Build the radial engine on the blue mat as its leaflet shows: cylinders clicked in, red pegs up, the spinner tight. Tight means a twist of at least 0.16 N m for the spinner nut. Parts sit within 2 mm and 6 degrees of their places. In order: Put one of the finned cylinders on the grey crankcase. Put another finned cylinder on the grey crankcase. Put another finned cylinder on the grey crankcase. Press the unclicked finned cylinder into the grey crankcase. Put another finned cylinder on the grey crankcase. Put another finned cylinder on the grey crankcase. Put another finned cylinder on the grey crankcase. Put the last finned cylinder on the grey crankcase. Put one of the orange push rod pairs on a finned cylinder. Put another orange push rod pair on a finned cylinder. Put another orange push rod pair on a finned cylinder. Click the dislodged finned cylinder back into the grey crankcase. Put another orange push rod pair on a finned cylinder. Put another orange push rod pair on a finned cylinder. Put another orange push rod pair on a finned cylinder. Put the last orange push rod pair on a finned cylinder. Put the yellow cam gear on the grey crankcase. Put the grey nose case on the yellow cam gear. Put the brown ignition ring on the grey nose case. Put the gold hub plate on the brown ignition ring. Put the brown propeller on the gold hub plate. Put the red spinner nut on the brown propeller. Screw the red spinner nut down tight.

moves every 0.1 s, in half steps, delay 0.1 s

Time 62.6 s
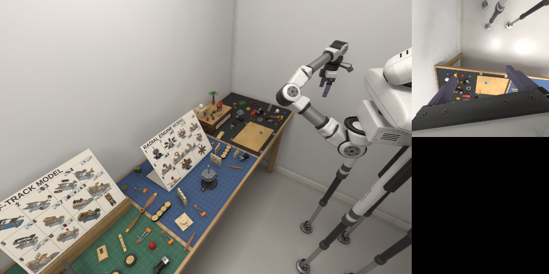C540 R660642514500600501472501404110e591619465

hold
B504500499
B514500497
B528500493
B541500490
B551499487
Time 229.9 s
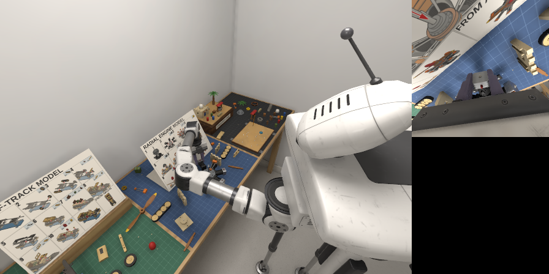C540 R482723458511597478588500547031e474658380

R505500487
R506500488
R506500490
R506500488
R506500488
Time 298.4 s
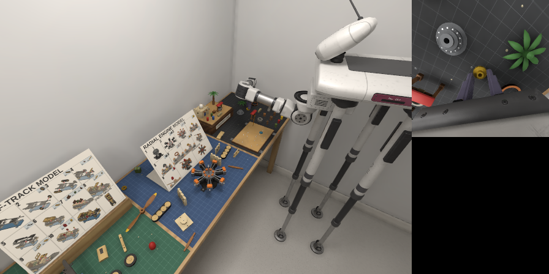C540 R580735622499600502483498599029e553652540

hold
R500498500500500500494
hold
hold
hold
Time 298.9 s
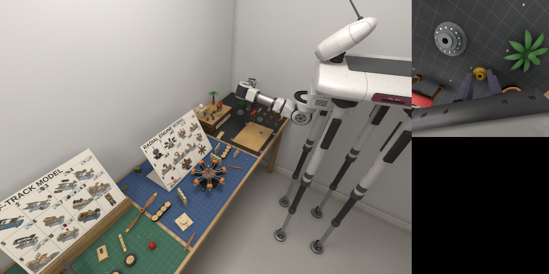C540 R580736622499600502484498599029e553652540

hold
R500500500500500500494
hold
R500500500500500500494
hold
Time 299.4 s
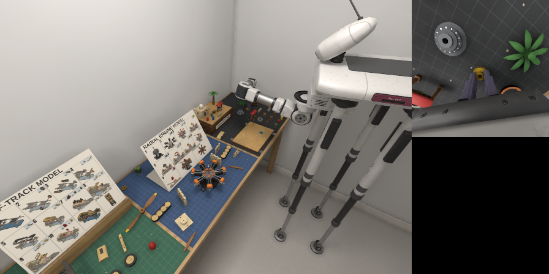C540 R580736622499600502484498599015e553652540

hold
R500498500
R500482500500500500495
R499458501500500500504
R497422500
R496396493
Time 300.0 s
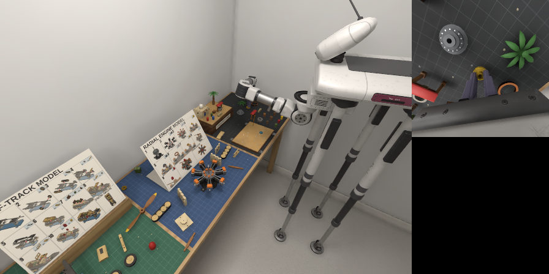C540 R580726623499600502483498599015e553647538

R485394468
R472410439
R458442411
R452470395e466478393
R449486387e468490384
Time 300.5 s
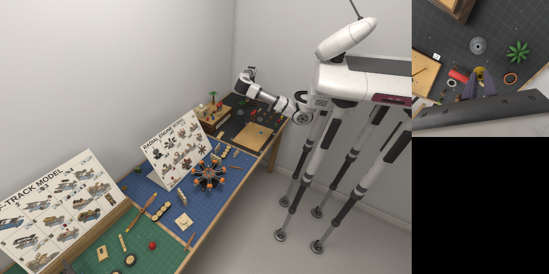C540 R572706604499600502483497599015e547634518

R448488385e468514378
R447488384e477520376
R445490385e490510375
R448490385
R448488385
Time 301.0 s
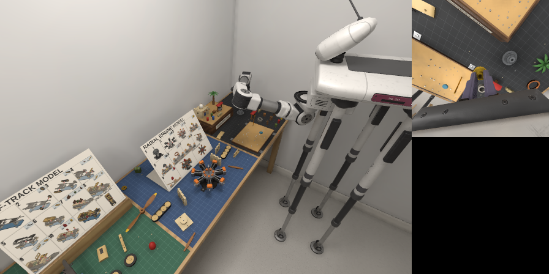C540 R558703573499600502483498599015e543636484

R448488385
R448488385
R448488385
R449488387
R449490387e551514398
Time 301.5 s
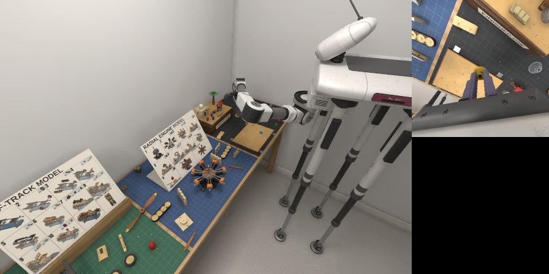C540 R544700542499600501483498599015e553636451

R449490387
R448488385499500501500
R448488385
R449488387
R449490387
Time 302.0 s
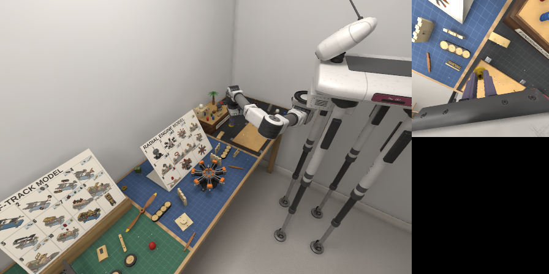C540 R530697511499600501484499599015e569639428

R449490387
R447488387
R447488387e547496469
R449490387e540498475
R449490387
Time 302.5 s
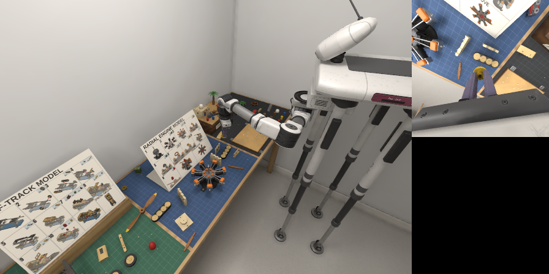C540 R515694476499600500484499599015e583641417

R449490387
R449488387
R449488387
R448490388497500500500
R449494390
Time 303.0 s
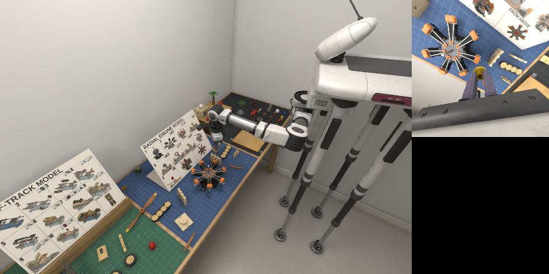C540 R501690445499600500484500599015e587642414

R456500403
R463508423
R477520456
R491526487
R499516501
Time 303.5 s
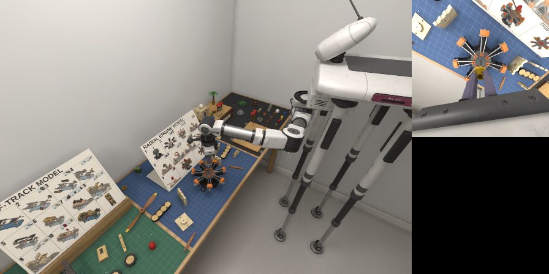C540 R495693431499600499484501599015e584645415

R501506501
hold
hold
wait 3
R500502503501500499500
R501504504502500496500
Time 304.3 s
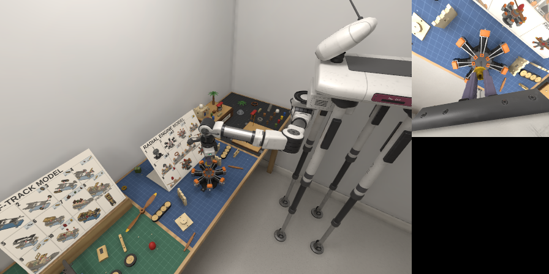C540 R495694431499600499484500599015e584646415

R501508501
R500510500500500497500
R500510500
R500510500
R500510500
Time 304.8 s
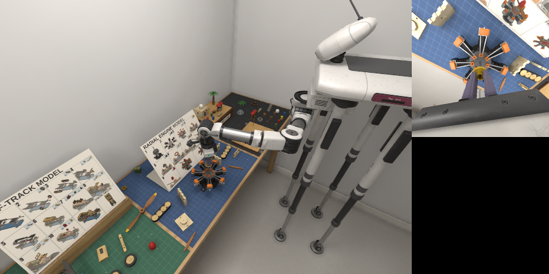C540 R495697431501600500484501599015e583647415

R500510500
R500510500
R500510500
R500510500
R499510501
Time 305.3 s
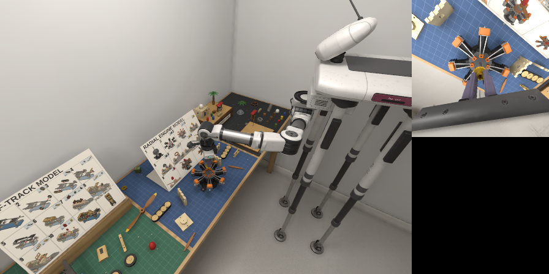C540 R495700431501600500484501599015e583648415

R499510501
R500510500
R500508500
hold
R500502500
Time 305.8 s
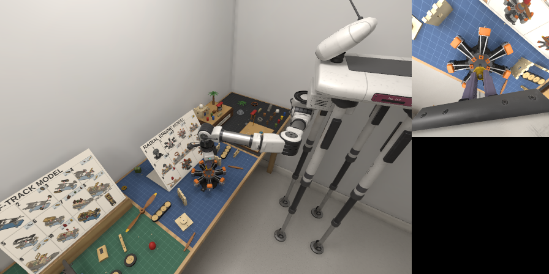C540 R495702432501600500484501599015e583649415

hold
hold
R500514500
R500528500
R500536500
R500536500
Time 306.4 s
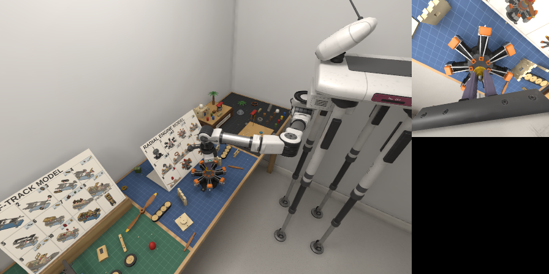C540 R495707431501600500484501599015e583652415

R500534500
R500530500
R500520500
R499512501
R500506500
